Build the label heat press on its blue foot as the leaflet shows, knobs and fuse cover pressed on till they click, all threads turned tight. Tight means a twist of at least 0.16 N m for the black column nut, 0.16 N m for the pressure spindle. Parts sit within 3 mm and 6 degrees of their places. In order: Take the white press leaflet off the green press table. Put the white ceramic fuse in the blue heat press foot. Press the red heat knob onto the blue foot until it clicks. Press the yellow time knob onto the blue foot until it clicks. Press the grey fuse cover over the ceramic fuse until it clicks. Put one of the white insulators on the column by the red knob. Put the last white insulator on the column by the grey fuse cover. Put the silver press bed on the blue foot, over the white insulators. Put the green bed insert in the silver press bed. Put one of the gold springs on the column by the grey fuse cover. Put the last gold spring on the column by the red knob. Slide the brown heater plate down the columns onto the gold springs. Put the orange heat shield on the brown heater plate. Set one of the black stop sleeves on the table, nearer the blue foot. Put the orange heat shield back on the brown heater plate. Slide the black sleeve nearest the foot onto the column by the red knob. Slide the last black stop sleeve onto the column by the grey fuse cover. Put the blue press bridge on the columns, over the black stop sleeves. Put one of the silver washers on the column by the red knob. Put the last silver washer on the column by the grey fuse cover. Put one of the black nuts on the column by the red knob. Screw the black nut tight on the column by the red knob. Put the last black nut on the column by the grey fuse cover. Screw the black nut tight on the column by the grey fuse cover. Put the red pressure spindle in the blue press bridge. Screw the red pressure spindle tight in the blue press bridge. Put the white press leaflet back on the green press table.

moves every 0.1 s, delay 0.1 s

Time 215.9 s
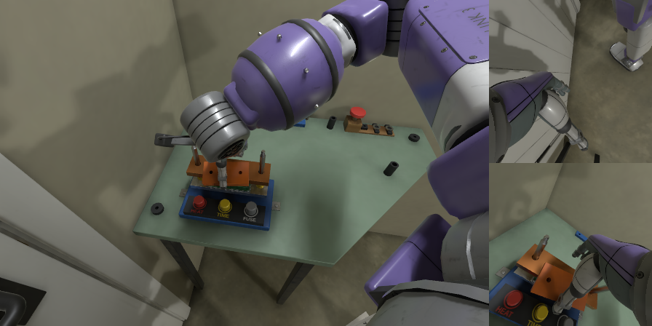C550 R491598330501600500516500599071t515487623i516603625m507544574r490540566e553523330 L451727156522576440551438441096t515512623i521394624m504394625r487393622e464602166 E464550

R505460514501494504500t500514502i499491501e532481492
R518456517500492505500t500516501i500488500e553484484
R532465517500492505500t500512500i500490500e566498477
R543474518500493506500t500510500i500491500e574513467
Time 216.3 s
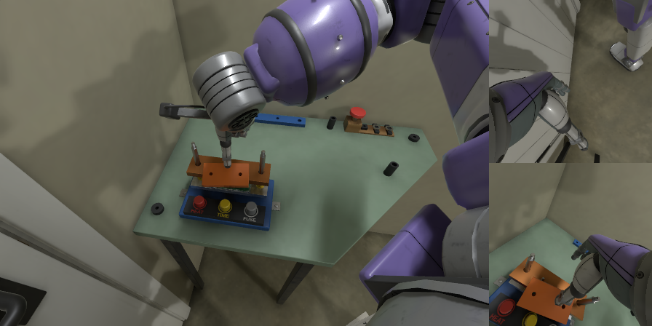C550 R496583335495600501507500600050t515502625i515591626m507544574r490540566e573518324 L451727156522576440551438441096t515512623i521394624m504394625r487393622e464602167 E464550

R549483517500493505500t500512500i500489500e574523458
R551493514500493504500t500512500i500490500
R553498513500494504500t500510500i500490500
R553503512500495503500t500501500i500497500
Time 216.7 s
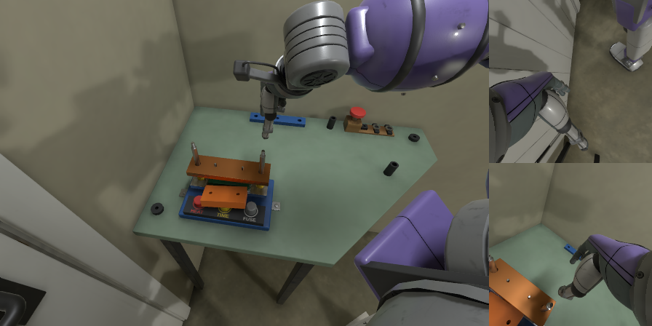C550 R516577342487599500497500600030t515516625i515579626m507544574r490540566e601530304 L450727156522576440551438441096t515512623i521394624m504394625r487393622e464602167 E464550

R554506511500495503500t500510498i501488498m500500498r500500498e537539441
R554508510500495503500t500501500i500496500m499500500r500501500e528537442
R553510509500496503500t500504499i500493499e520530446
R552511507500496503500t500499501i500502501m500500501r500500501e513520452
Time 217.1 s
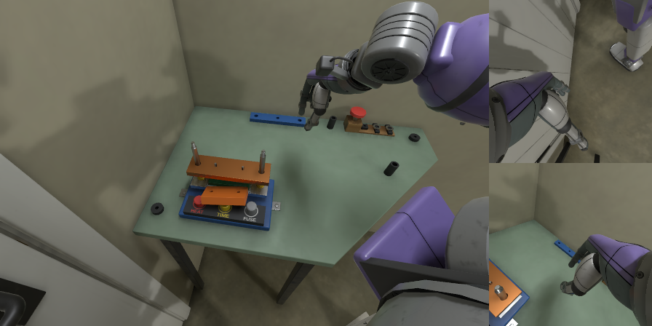C550 R539579346482598498489500599020t515522624i515571625m506543573r490540565e614544279 L451727156522576439551438441096t515512623i521394624m504394625r487393622e464602166 E464550

R553513507499495503500i500502500e509518456
R553515507499495503500e506514462
R551516506500496502500e503509471
R551518505500496502500e501508477
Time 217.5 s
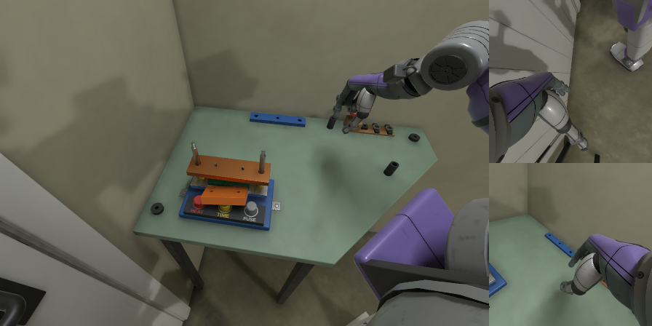C550 R561585349478597496483500598022t515522625i515572625m506544574r490540566e617551263 L450727156522577440551438441096t515512623i521394624m504394625r487393622e464602166 E464550

R551519504499495502500e500508482
R550520503499495503500e499507488
R549521502500495503500e498508493
R549523501499495502500e497509498
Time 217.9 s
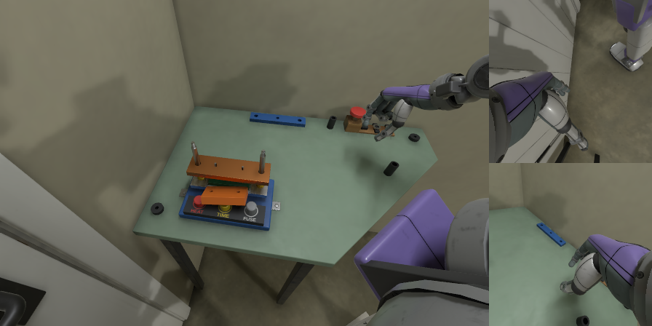C550 R580592350474596494477500597022t515522625i515573625m506544574r490540566e617553258 L450727156522576440551438441096t515512623i521394624m504394625r487393622e464602166 E464550

R547524500499495502500e497508504
R545525499499495503500e496509508
R540524497499495503500
R532521496499496502500
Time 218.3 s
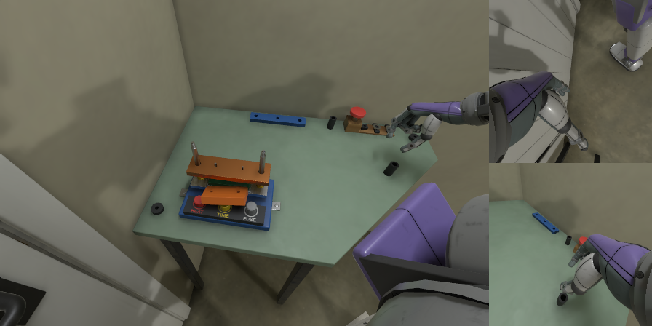C550 R600602350470595491470500595022t515522625i515573625m506544574r490540566e615557259 L451727156522576440551438441096t515512623i521394624m504394625r487393622e464602166 E464550

R524518496499496501500
R514511497e500498506
R505504499
hold
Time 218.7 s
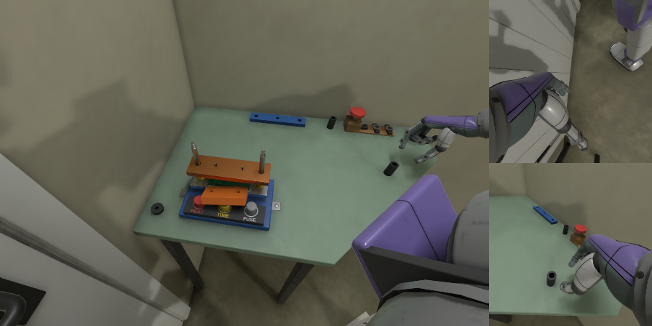C550 R611610348468594488465500594022t515522625i515573625m506544574r490540566e614558263 L451727156522576440551438441096t515512623i521394624m504394625r487393622e464602166 E464550

hold
R484506494
R470512488
R476515490e501502485
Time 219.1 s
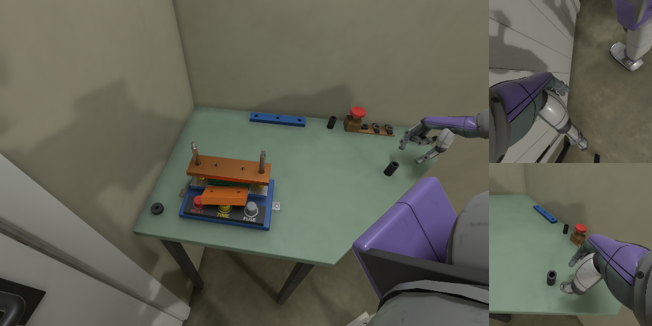C550 R607611347468594488465500594022t515522625i515573625m506544574r490540566e614559259 L451727156522576439551438441096t515512623i521394624m504394625r487393622e464602166 E464550

R491515496e501498496
R499515500e500499502
R500514500
R500509500
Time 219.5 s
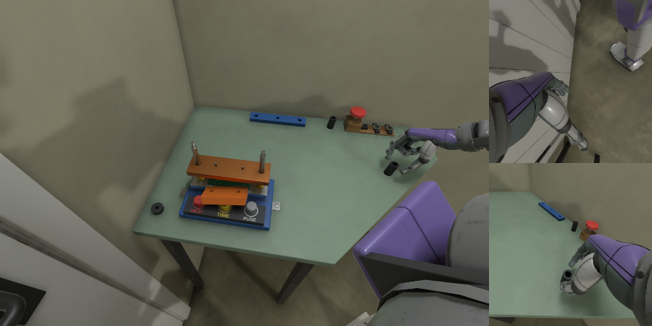C550 R602617345468594488465500594022t515522625i515573625m506544574r490540566e615559259 L450727156522577440551438441096t515512623i521394624m504394625r487393622e464602166 E464550

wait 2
R500500500
Rt500504500i500498500
Rt500506500i500492500
Rt500506500i500489500
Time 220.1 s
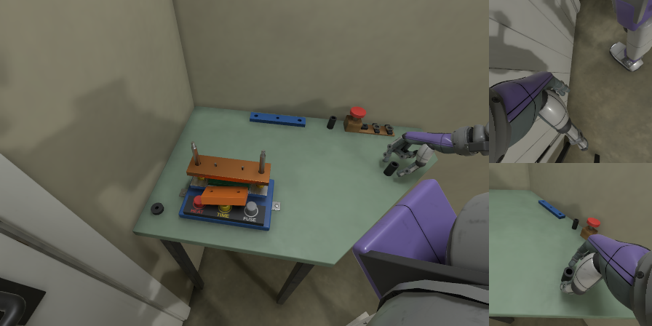C550 R602619345468594488465500594019t515523625i515572625m506544574r490540566e614560259 L451727156522576440551438441096t515512623i521394624m504394625r487393622e464602166 E464550

Rt500506500i500495500
Rt500505500i500495500
Rt500504499i500497499
Rt501510497i502489497m500500498r500500498
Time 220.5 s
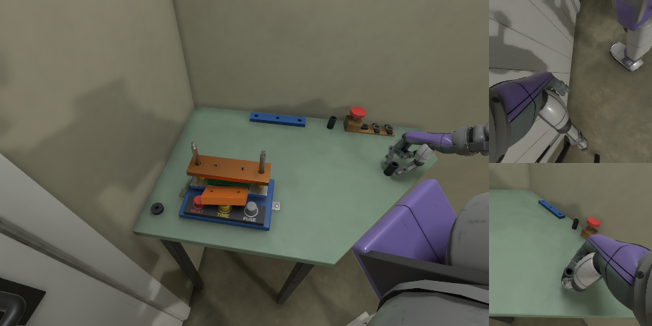C550 R602619345468594488465500594009t515529625i515564626m506544574r490540566e614560259 L451727156522576440551438441096t515512623i521394624m504394625r487393622e464602166 E464550

Rt502517494i503483494m500500497r500500497
Rt502519493i503481493m500500497r500500497
Rm500500497r500500497
Ri503481493m500500497r500500497
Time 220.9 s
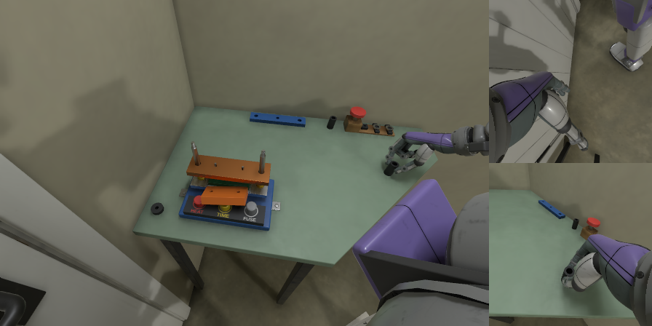C550 R602619345468594488465500594006t515532624i516562625m506544571r490540563e614560259 L451727156522576440551438441096t515512623i521394624m504394625r487393622e464602166 E464550

Ri503481493m500500497r500500497
Rm500500497r500500497
R500499500
R498493500500499500500m500500497r500501497
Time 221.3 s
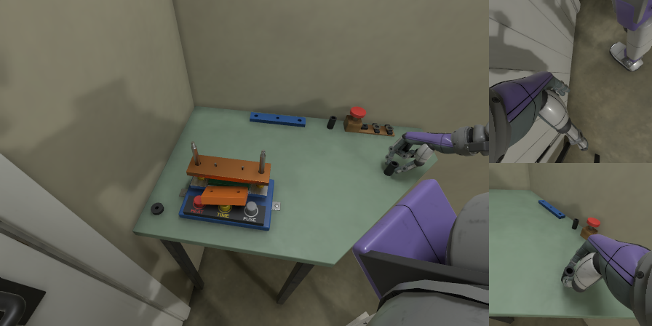C550 R602619345468594488465500594006t515532623i517562625m506544567r490540559e614560259 L451727156522576440551438441096t515512623i521394624m504394625r487393622e464602166 E464550

R496486499500496500500
R491483498500492500500t503517495m500500497
R485483498500488500500m500501498r500501499
R478481497500484500500
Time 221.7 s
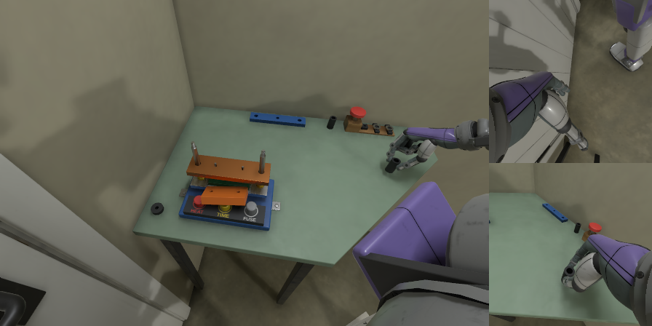C550 R600613345470594486457500590006t515532624i517562625m507544564r490541557e615557260 L451727156522576440551438441096t515512623i521394624m504394625r487393622e464602166 E464550

R473478496500482501500
R469476495500481501500
R468476495499481500500
R465475495499481500500
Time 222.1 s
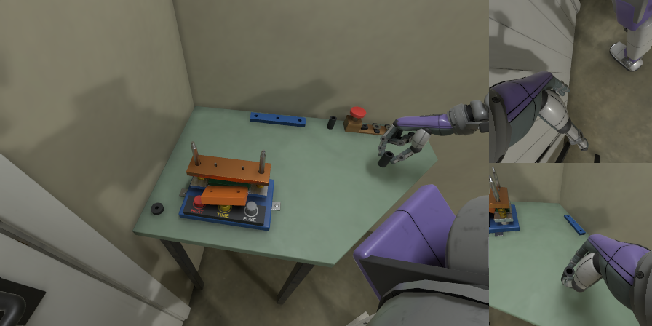C550 R590606343473594479438500579006t515532624i517562625m507545563r490542556e616554263 L451727156522576440551438441096t515512623i521394624m504394625r487393622e464602166 E464550

R464476494500481500500
R463476493500481500500e498494518
R461476493499481501500t504518494r500501500e497494520
R460476493499481501500e496493522
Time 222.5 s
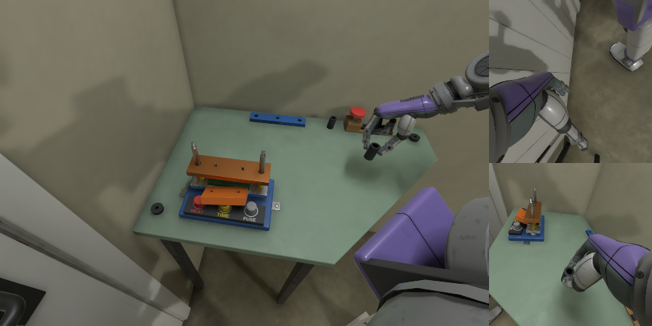C550 R573594340482594472416500555006t515532624i517562625m507545563r490542556e616549271 L451727156522576440551438441096t515512623i521394624m504394625r487393622e464602166 E464550

R460477493500481500500
R459477493500480500500
R459479493500481501500
R458480492500481501500
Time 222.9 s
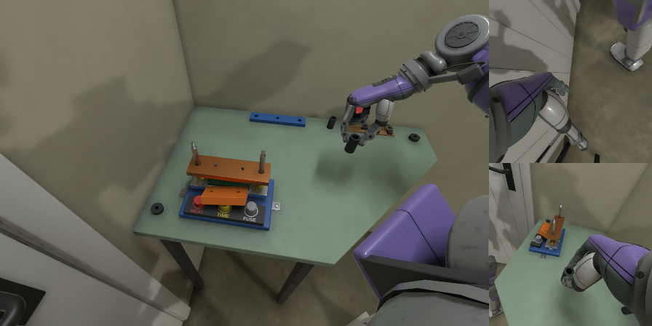C550 R558585337490594468405501533007t516532624i517561625m507545563r490543556e614546279 L451727156522576440551438441096t515512623i521394624m504394625r487393622e464602166 E464550

R460481492500481500500
R460483492499481500500
R460485493499481500500
R462488493500482501500
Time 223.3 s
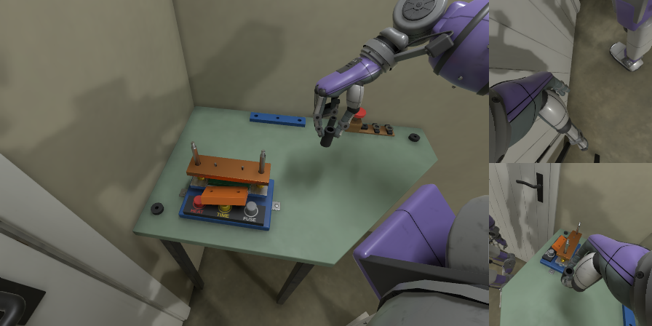C550 R541577333499594466400501504007t516532624i517561625m507545563r490543556e609537293 L451727156522576440551438441096t515512623i521394624m504394625r487393622e464602166 E464550

R463489493500481501500
R465492493500481500500
R466494493500481500500
R468497493500482501500
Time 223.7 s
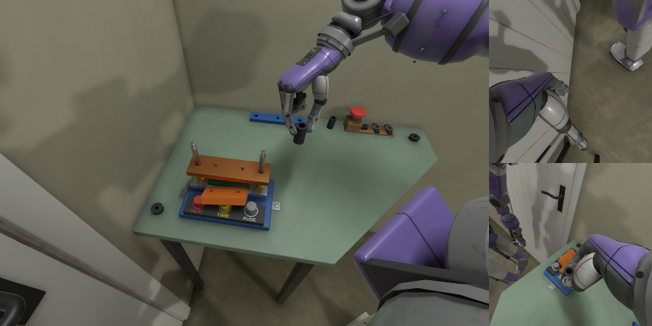C550 R525572331509594467403501476007t516532624i517561625m507545563r490543556e599528307 L451727156522576439551438441096t515512623i521394624m504394625r487393622e464602166 E464550

R470499494500481501500
R473503495500481500500
R476506495500483500500
R485504497500489500500
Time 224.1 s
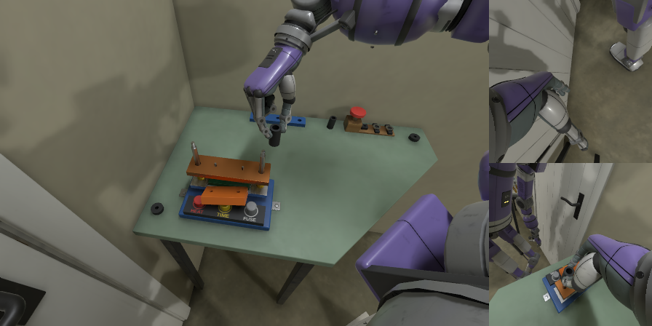C550 R513572328517594471413500450007t516532624i517561625m507545563r490543556e585521318 L451727156522576439551438441096t515512623i521394624m504394625r487393622e464602166 E464550

hold
R501500500
hold
hold
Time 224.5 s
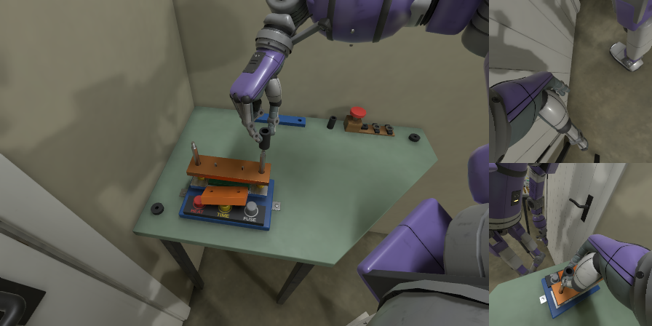C550 R509573327520594473419500442007t516532624i517561625m507545563r490543556e580520321 L450727156522576440551438441096t515512623i521394624m504394625r487393622e464602166 E464550

hold
R500503500500500501500
R500506499501500502500
R500509499
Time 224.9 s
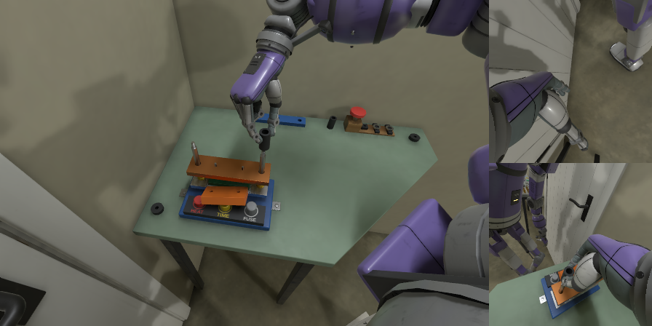C550 R509574327519594473419500442007t516532624i517561625m507545563r490543556e580521320 L451727156522576440551438441096t515512623i521394624m504394625r487393622e464602166 E464550

R500510500
R500511500
R500512500e498501502
R500512500e498500502
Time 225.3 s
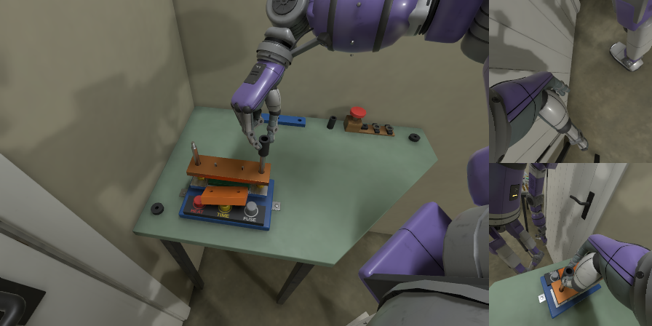C550 R509579327519595473419500442007t516532624i517561625m507545563r490543556e580522321 L450727156522576439551438441096t515512623i521394624m504394625r487393622e464602166 E464550

R500513500t504518494e498501501
R500524500e496506503
R500534500e494509504
R500528500
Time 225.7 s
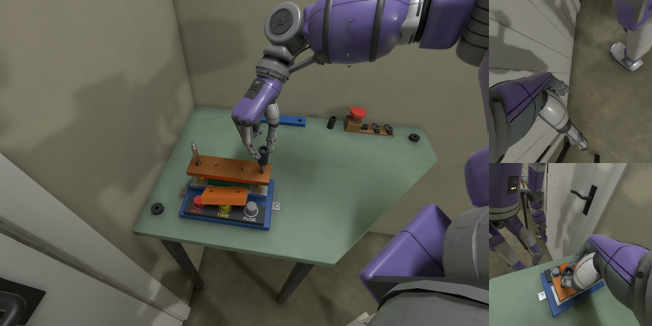C550 R509589327519595473419499442007t517532624i517561625m507545563r490543556e579524322 L451727156522576439551438441096t515512623i521394624m504394625r487393622e464602166 E464550

R500517500
hold
R500502500
hold
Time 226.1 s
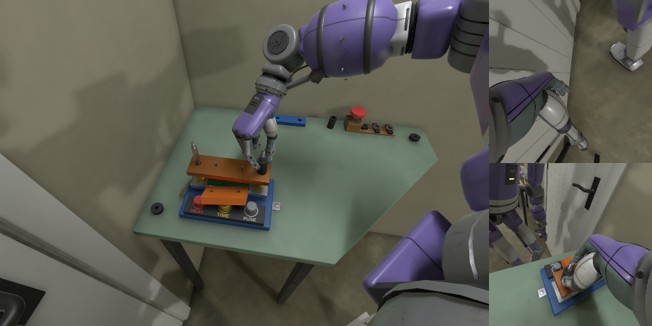C550 R509593327518595473419499442007t517531624i517561625m507545563r490543556e578525322 L451727156522576440551438441096t515512623i521394624m504394625r487393622e464602166 E464550

hold
R501486500
R500472500
R500465500
R500465500
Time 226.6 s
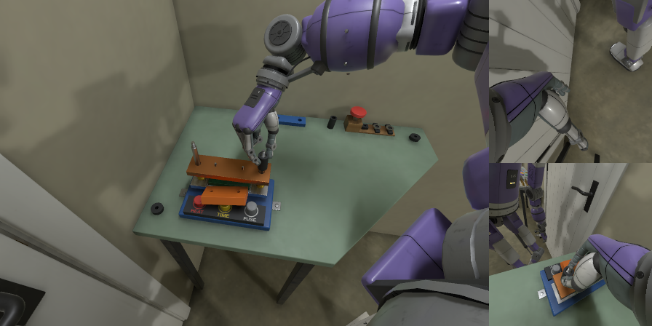C550 R509588327518595473419499442007t517531624i517561625m507545563r490543556e579524321 L451727156522576440551438441096t515512623i521394624m504394625r487393622e464602166 E464550

R500467501e502489497
R501472502e501489498
R503481505499502500500
R507493510499504500500
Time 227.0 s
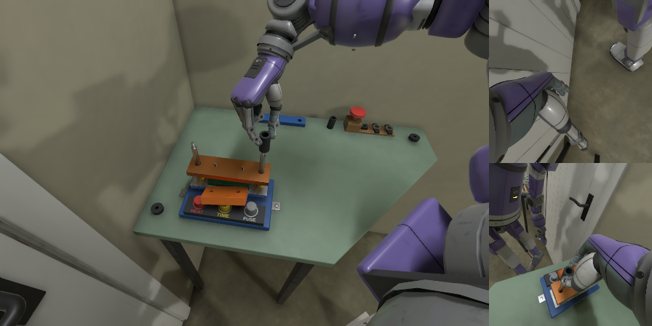C550 R509574328518595474419499442007t518531624i517561625m507545563r490543556e581520320 L450727156522577440551438441096t515512623i521394624m504394625r487393622e464602166 E464550

R511508518500506499500
R515520525500507499500
R518532529500507500500t501518494
R520541531500507500500
